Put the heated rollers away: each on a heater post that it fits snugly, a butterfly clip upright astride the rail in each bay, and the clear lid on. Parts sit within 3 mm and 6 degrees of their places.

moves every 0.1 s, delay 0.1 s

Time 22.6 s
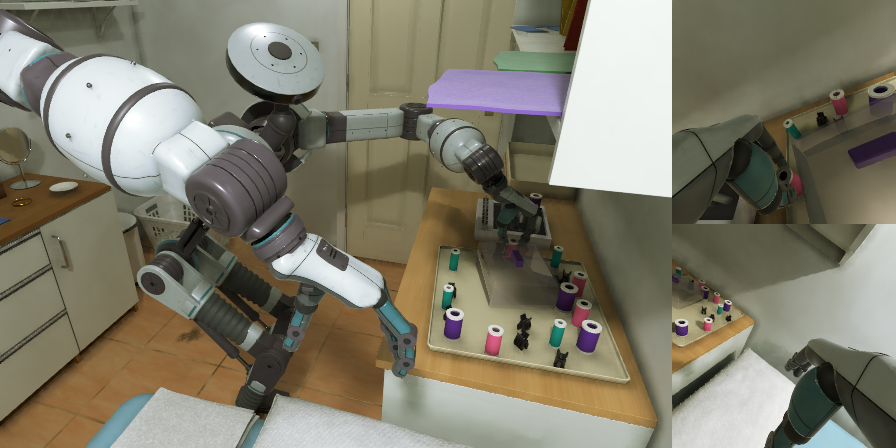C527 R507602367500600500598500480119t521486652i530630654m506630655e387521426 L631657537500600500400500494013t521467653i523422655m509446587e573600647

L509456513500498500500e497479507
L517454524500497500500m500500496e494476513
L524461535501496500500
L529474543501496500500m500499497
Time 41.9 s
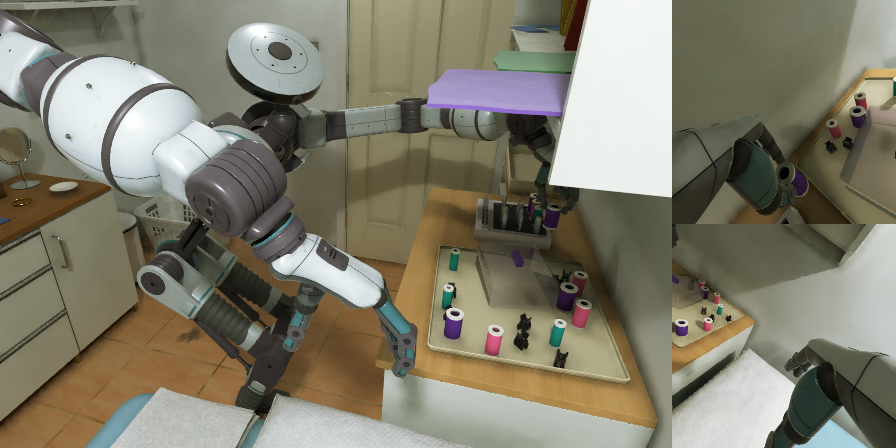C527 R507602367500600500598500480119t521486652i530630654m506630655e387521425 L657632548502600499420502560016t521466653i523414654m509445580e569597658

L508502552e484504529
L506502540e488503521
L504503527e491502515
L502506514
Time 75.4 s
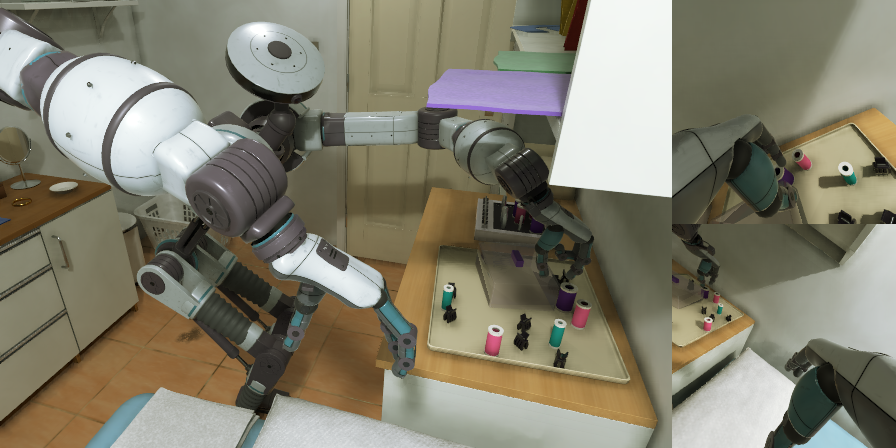C527 R507602367500600500598500480119t521486652i530630654m506630655e387521425 L629640465499600500400499509021t521471653i523413655m508446592e578589578

L491517455499504499500
L494522469499504500500
L498523485
L500519495
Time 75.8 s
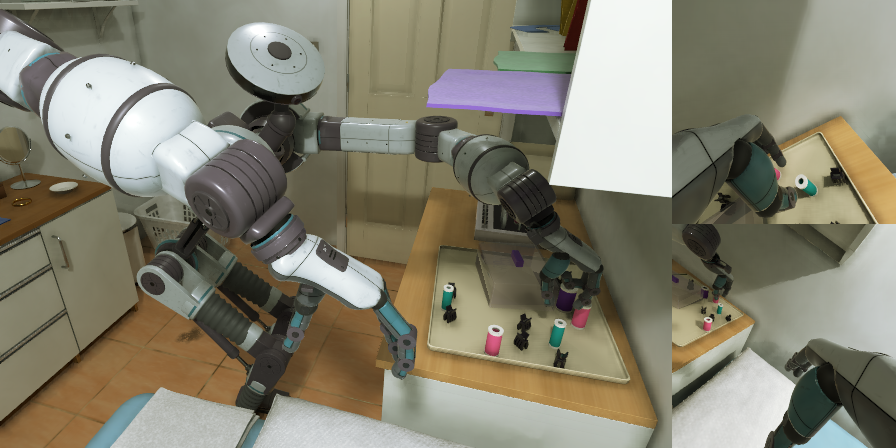C527 R507602367500600500598500480119t521486652i530630654m506630655e387521426 L625647448499600500401499515021t521471653i523413655m508446592e574594565

L501512500
hold
hold
hold
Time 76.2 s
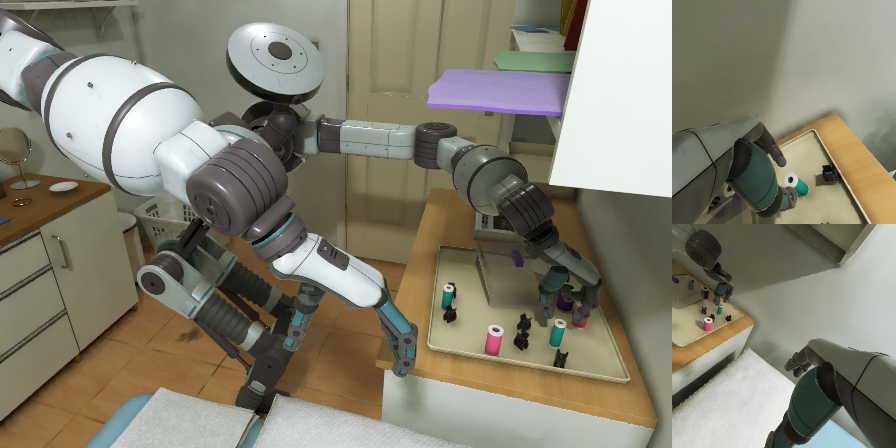C527 R507602367500600500598500480119t521486652i530630654m506630655e387521426 L626651447500600500401500515021t521471653i523413655m508446592e574596565

hold
L499508500e500500500
L499514500t500499500i500503500
L499516500t500496500i501506500
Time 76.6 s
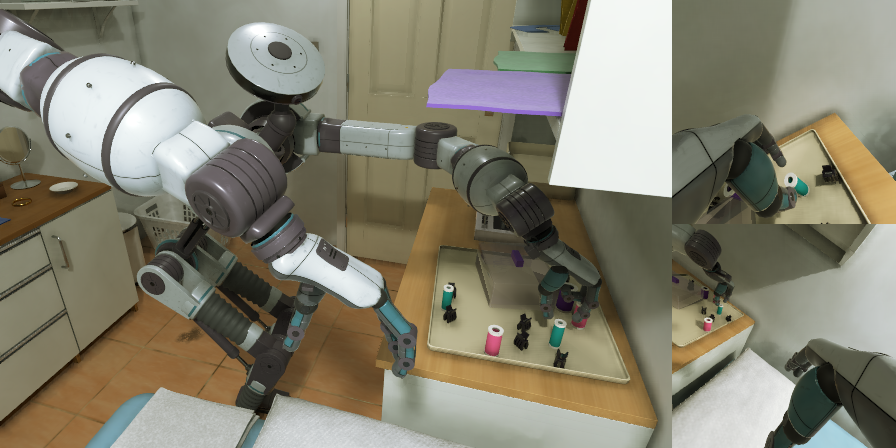C527 R507602367500600500598500480119t521486652i530630654m506630655e387521425 L626652447500600500401500515021t521471653i523413655m508446592e574596565

L500511500
L500506500t500496500i501506500
L500502500t500497500i500505500
Lt500497500i500505500
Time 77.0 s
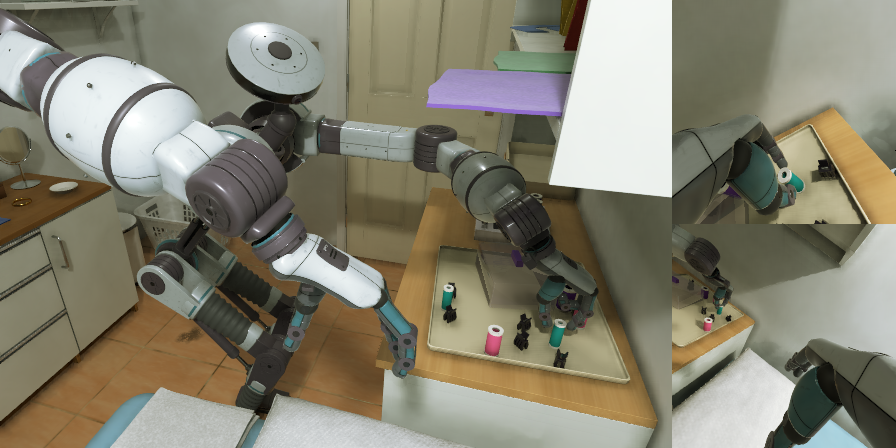C527 R507602367500600500598500480119t521486652i530630654m506630655e387521425 L625657447500600500401500515013t522466653i524421655m508446593e574599565

Lt499497500i500506500
Lt499500500i500502500
Lt500495499i501506498m500500499
Lt502489497i502510496m500500496
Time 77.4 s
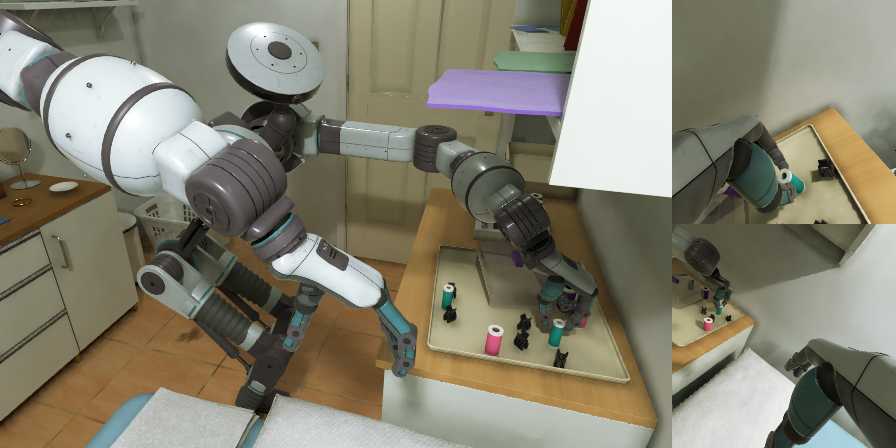C527 R507602367500600500598500480119t521486652i530630654m506630655e387521425 L625657447500600500401500515010t521466653i523424656m508446593e574599565

Lt502486496i502513495
Li502512496m500500496
L500493500t501487497i502513496m500500496
L500482500500499499500m500500496
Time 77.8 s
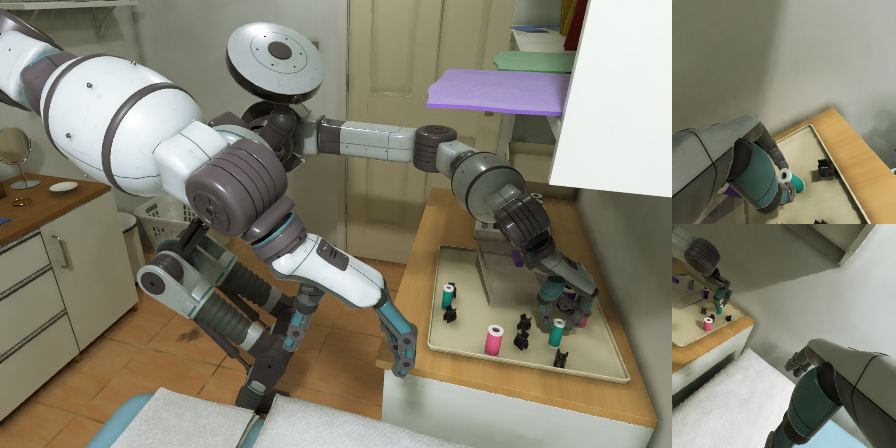C527 R507602367500600500598500480119t521486652i530630654m506630655e387521425 L625657447500600500401500515008t521464653i524425654m509446588e574599565

L501467506500497499500m500500496
L503457517500494500500e503474510
L506455531500492500500t502487497m500500496
L509462543500491500500
